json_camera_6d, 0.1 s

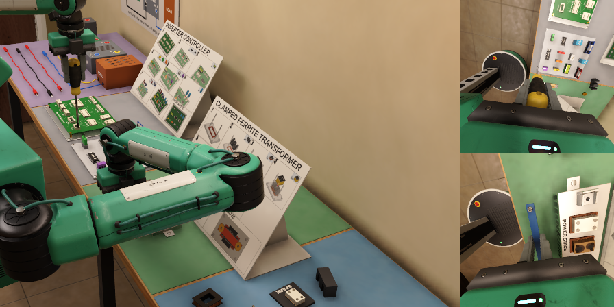R -272 142 1512, -6 87 49, 86 -20 46, 13. L -418 -206 1607, -6 87 48, 86 -20 47, 31. Camera 922, 6 -87 -49
{"right": {"position": [-0.272, 0.142, 1.512], "rotation": [-0.500, -0.450, 0.740, 0.864, -0.198, 0.464], "gripper": 0.013}, "left": {"position": [-0.418, -0.206, 1.607], "rotation": [-0.504, -0.442, 0.743, 0.862, -0.201, 0.465], "gripper": 0.031}}

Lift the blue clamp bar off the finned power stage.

{"right": {"position": [-0.273, 0.162, 1.524], "rotation": [-0.500, -0.452, 0.738, 0.864, -0.200, 0.463], "gripper": 0.000}, "left": {"position": [-0.418, -0.206, 1.606], "rotation": [-0.503, -0.442, 0.743, 0.862, -0.201, 0.465], "gripper": 0.000}}
